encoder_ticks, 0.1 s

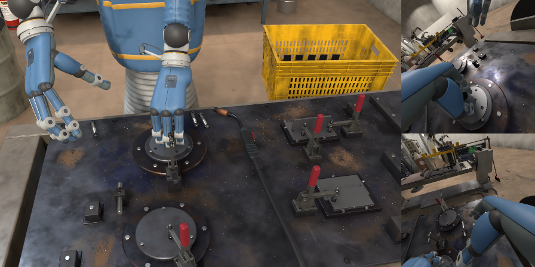R joints 137 17 9 95 22 -6 11, 830 -221 274, 11 63 -77, 88 -43 -22, 154, tips 26 -17 196, 37 167 199, 7 168 200, -22 168 194. L joints 127 -23 9 92 8 6 0, 757 -12 91, 2 3 -100, -96 28 -1, 32, tips 27 -47 197, 38 -105 200, 7 -105 199, -22 -100 194. Torso joints 233. Camera 1673 -50 849, -76 12 -64, 16 99 0
3606,2240,2154,3125,2298,1976,2168,154,26,-17,196,37,167,199,7,168,200,-22,168,194,3491,1792,2145,3094,2141,2116,2050,32,27,-47,197,38,-105,200,7,-105,199,-22,-100,194,233

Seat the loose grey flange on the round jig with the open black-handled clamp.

3583,2244,2180,3112,2328,1989,2197,154,26,-17,196,37,167,199,7,168,200,-22,168,194,3490,1791,2144,3094,2141,2116,2050,17,28,-56,195,37,-99,199,7,-101,198,-22,-99,194,233
